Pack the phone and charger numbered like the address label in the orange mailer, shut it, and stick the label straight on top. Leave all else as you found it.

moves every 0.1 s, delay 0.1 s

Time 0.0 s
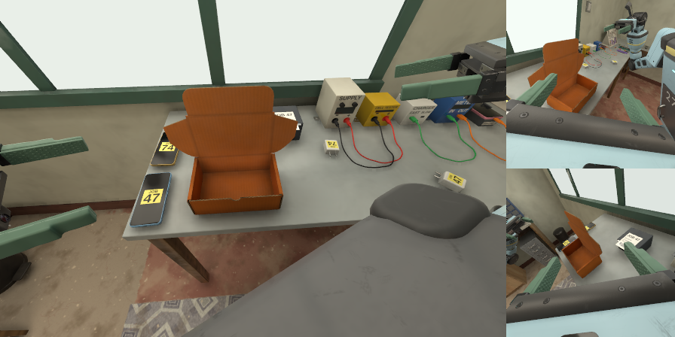C550 R562536329414535538544512589110e627587281 L452546286583519552552505415110e390591206

hold
B499502495
B496506484
B492511468
B488516453
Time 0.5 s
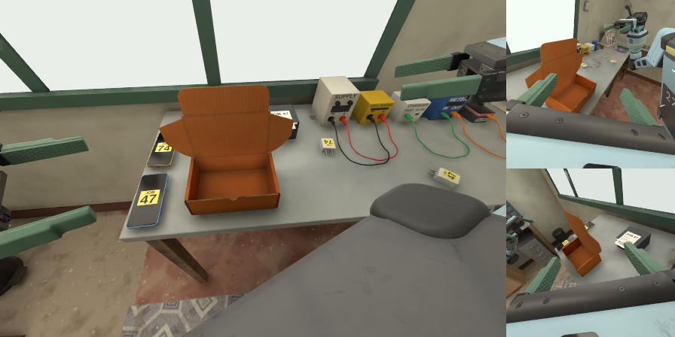C550 R562536329414536537544512589110e626587283 L452546285583519552552505415110e390591205

B485521442
B483524434
B483524431
B483524432
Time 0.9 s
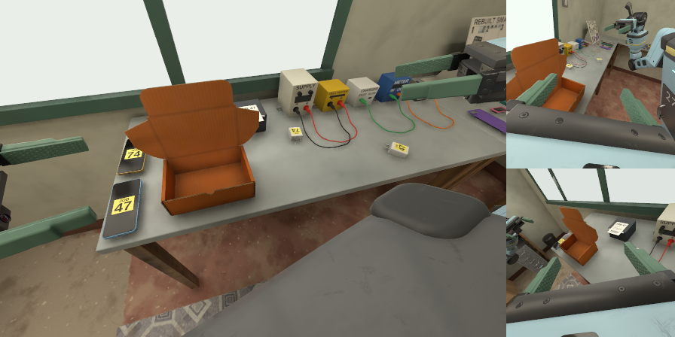C550 R562536329414535538544512589110e627587281 L452546286583519552552505415110e390591207

B485522438
B487519447
B490514459
B494508475
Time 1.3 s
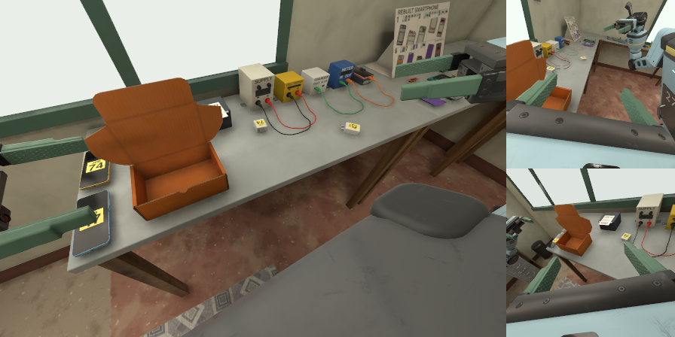C550 R562535329414535538544512589110e627587282 L452546286583519552552505415110e390591207

hold
hold
hold
hold
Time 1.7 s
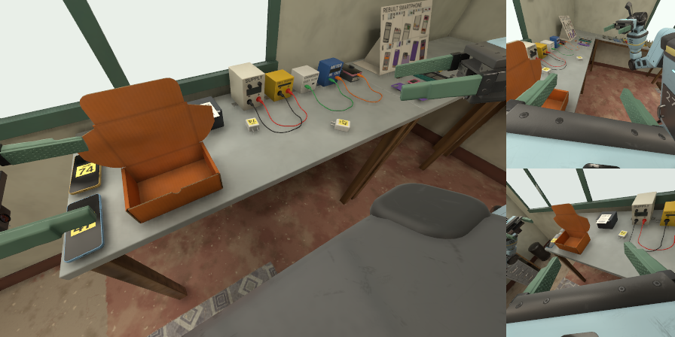C550 R562536329414535538544512589110e627587281 L452546285583519552552505415110e390591206

hold
hold
hold
R502503504500500499495 L498502501499498500500
R506506508500500498489 L494504501497495501500
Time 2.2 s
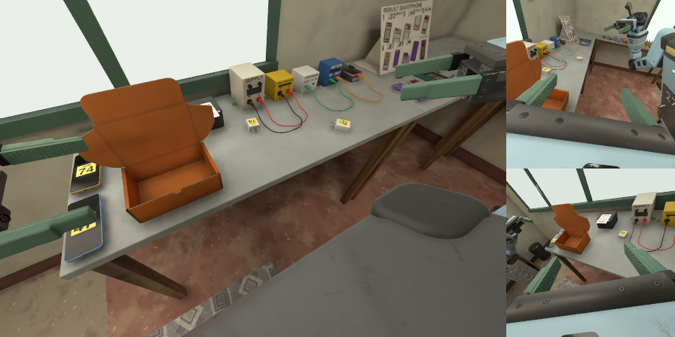C550 R562536329414536538544512589110e627587281 L452546286583519552553504415110e389591206

R510511514499499497500 L490507502495491501500
R513515521499499497495 L486510503492488501493
R518521528499498495500 L482515504490484502500
R522525533499498493494 L478517505488481503500
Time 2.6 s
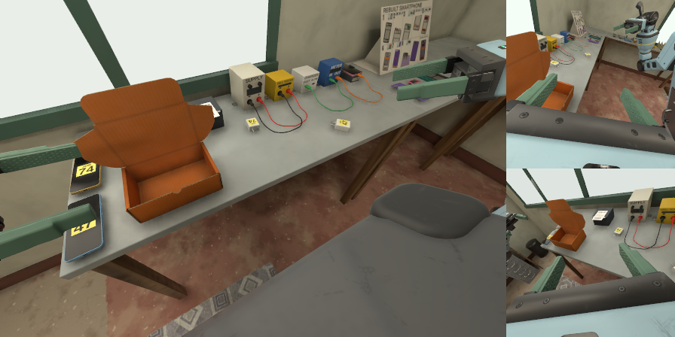C550 R567541336416540536543511590094e627587281 L447550287574526562565498424103e386588200

R524528537499498493500 L475519505486479503500
R526529539499499493495 L474520504486478502500
R527530540499499492500 L473520504486477502500
R526529539499498492494 L473520503485477503496
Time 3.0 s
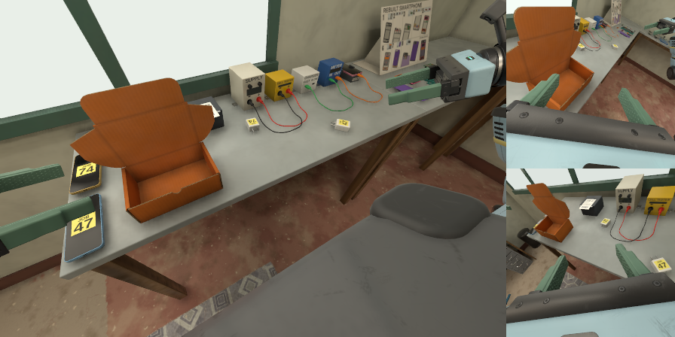C550 R578554352419549533541508591083e629583283 L436558288550542575585488450103e382583193

R526529540499498492500 L473520503485477503500
R526529540499499492492 L473521502485477503500
R525529540499499492500 L473521502485477503500
R525528540499498492500 L473520501486477503500
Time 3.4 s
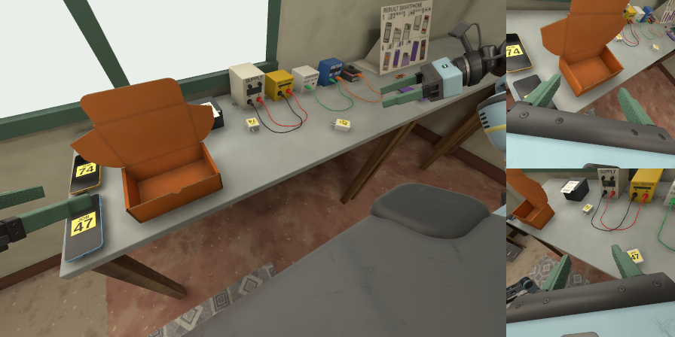C550 R589567369425559529539505592069e631573288 L424567289521561576598485485099e380578196

R521524534500499494500 L477517501488480502500
R517521528500499495500 L481515500489484502500
R513520526500499495500 L483515500490485502500
R511521525500500495500 L483518501490485502500
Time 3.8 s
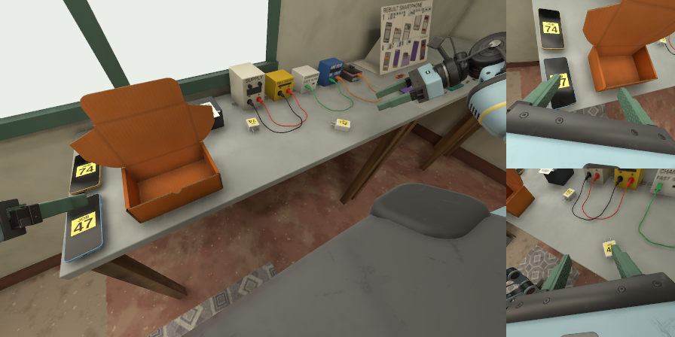C550 R598577383430566526537503593069e630562296 L414575290498574567598488516099e380577201

R508524523500500495500 L483521502490485502500
R503526521500499495500 L484525504491485502500
R497528518499499495500 L486528506491486502500
R493526513499499496500 L489528507492489501500
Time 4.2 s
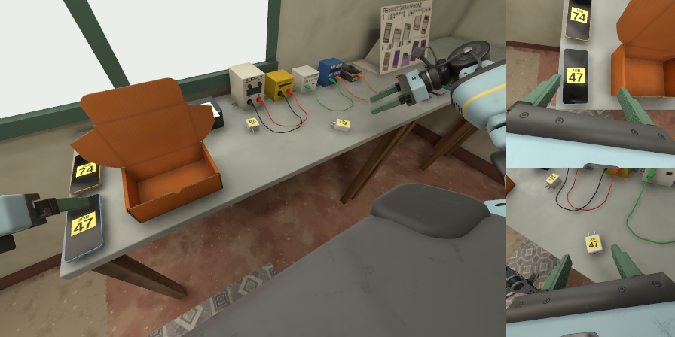C550 R602587392434571525536501593069e625561303 L408583291484582555593494536099e381578205

R492523508500500497500 L492525506494492501500e501499506
R493517504500500498500 L495520505497494501500e498495502
R494512501 L497513503498496501500
R496506501500500499500 L499507502
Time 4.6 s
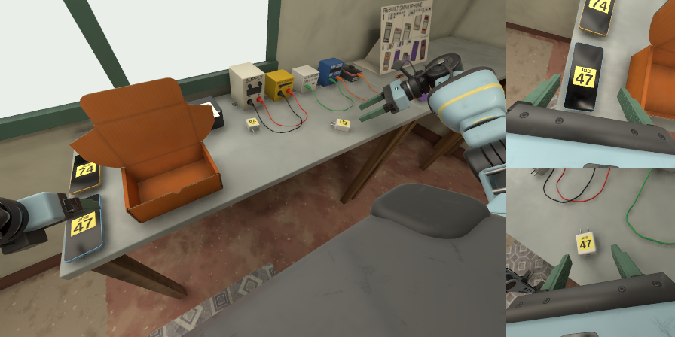C550 R598597396437574523535501594069e619565307 L404594293475586544587500550099e382578209

L500503501
hold
hold
R500500500 L499500500
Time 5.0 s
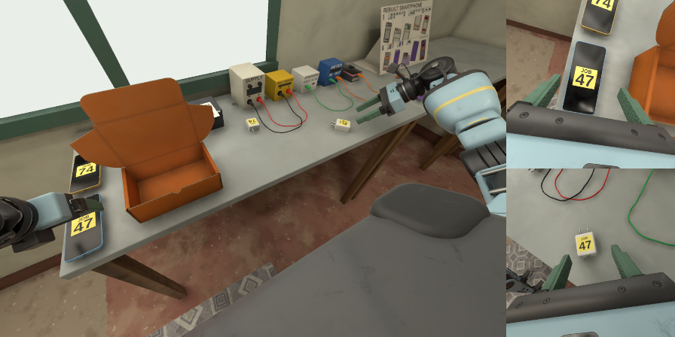C550 R598598396437574523535500594069e619565307 L404596294475587543587500550099e382579209

R497504499 L498505501
R493509498 L496511501
R487515498 L493518503
R483519498 L491524505
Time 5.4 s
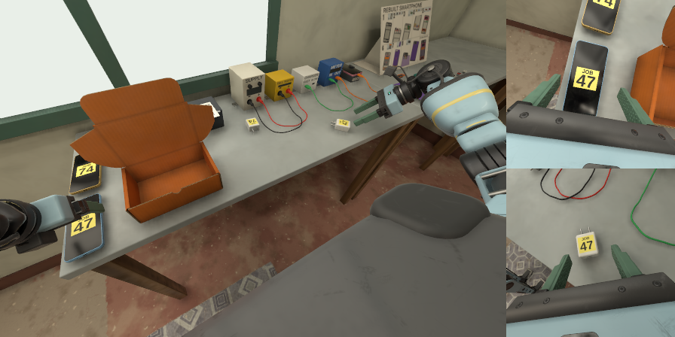C550 R594602395437574523535500594069e620567306 L402600294475587543587500550099e383580207

R483519500 L492524506
R486516502 L494520507
R489513503 L496515506
R493509503500500500465 L497511505500500500468
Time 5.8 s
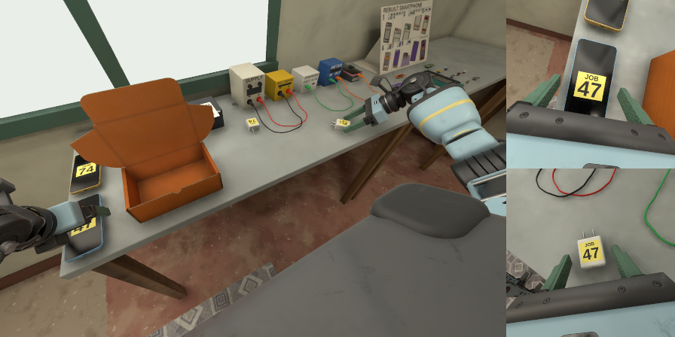C550 R588609396437574523535500594069e618571306 L399609297475587543587500550099e384583206

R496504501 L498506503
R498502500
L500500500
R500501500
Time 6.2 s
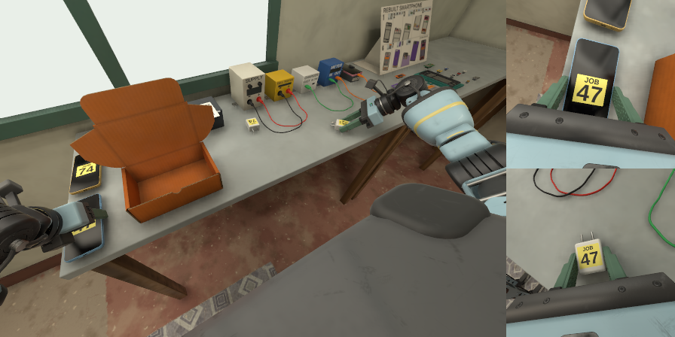C550 R587610396437574523535500594042e617572306 L399611298475587543587500550074e384583206

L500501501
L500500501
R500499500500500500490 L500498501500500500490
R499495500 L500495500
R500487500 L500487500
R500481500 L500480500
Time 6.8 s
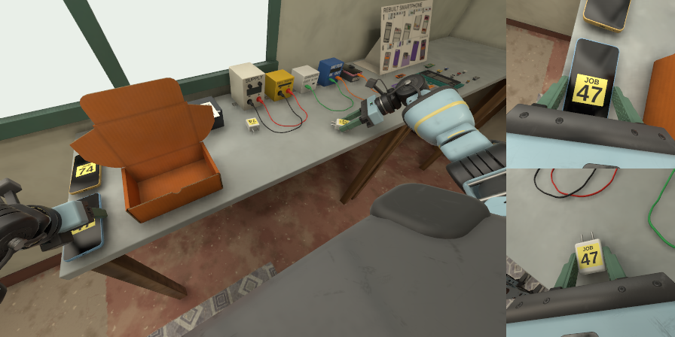C550 R587609396437574523535500594041e617572306 L399609298475587543587500550074e384583206

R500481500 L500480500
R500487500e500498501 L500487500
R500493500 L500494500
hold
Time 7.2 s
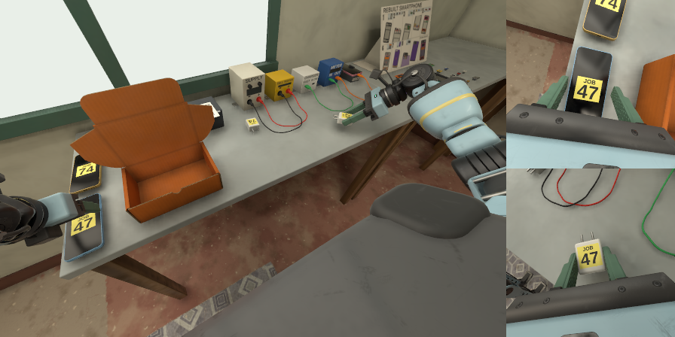C550 R587602396437574523535500594041e618569306 L398602298475587543587500550071e383581208

hold
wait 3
L500500500500500500534
hold
L500499500
